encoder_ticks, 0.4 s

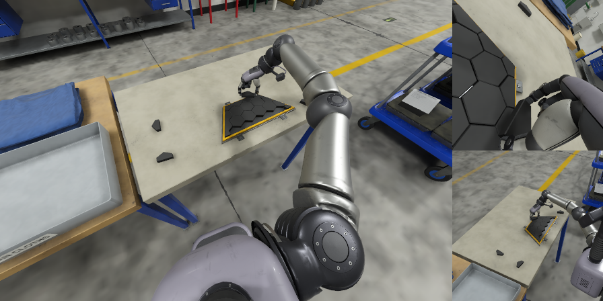R joints 99 47 80 43 -48 -80 -72, 597 -308 55, 0 0 -100, 42 91 0, 35, tips 13 6 105, 12 69 105, 5 38 53, -8 36 47. Torso joints 676. Base. Head -21 58. Camera 116 -27 474, 50 -19 -85, -36 -93 0
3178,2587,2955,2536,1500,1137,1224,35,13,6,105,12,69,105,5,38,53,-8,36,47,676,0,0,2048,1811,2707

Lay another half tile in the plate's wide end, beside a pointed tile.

3230,2736,2942,2907,1493,1142,1234,20,14,18,104,13,56,104,5,38,53,-8,36,47,676,0,0,2048,1812,2706
